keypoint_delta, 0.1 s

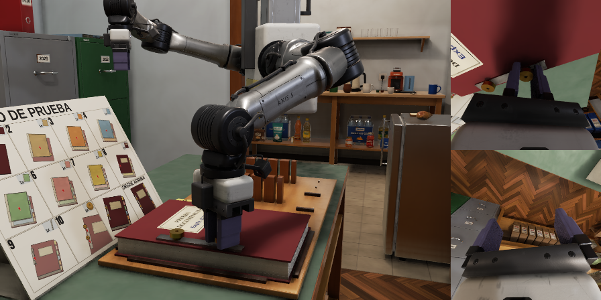R -306 9 1306, 0 100 0, 15 0 -99, 94. L -5 272 650, 0 100 0, 59 0 -81, 22. Base. Camera 340, 0 20 98, 100 0 0

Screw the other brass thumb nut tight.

L500500500477500514523500486 B500500500
